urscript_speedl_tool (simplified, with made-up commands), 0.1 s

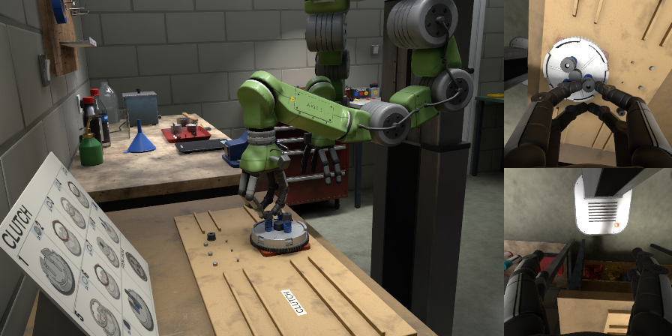R 197 374 1285, 0 100 0, 38 0 -93, 126, tips 18 -74 147, 18 74 147, -18 74 147, -18 -74 147. L 13 337 903, 0 100 0, -85 0 -52, 15, tips 18 16 147, 18 -16 147, -18 -7 144, -18 6 144. Base. Camera 430, -1 26 97, 100 4 0

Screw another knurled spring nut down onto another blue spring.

right: speedl(in_tool([0.000, 0.000, 0.000, 0.00, 0.00, 0.00]), a=5)
right: rq_move(0)
right: set_thumb([0.000, 0.000, 0.000])
right: set_index([0.000, 0.000, 0.000])
right: set_middle([0.000, 0.000, 0.000])
right: set_ring([0.000, 0.000, 0.000])
left: speedl(in_tool([0.000, 0.000, 0.000, 0.00, 0.00, 0.00]), a=5)
left: rq_move(218)
left: set_thumb([0.000, 0.015, -0.002])
left: set_index([0.000, -0.017, 0.000])
left: set_middle([0.000, -0.016, -0.001])
left: set_ring([0.000, 0.015, -0.001])
set_base([0.000, 0.000, 0.00])
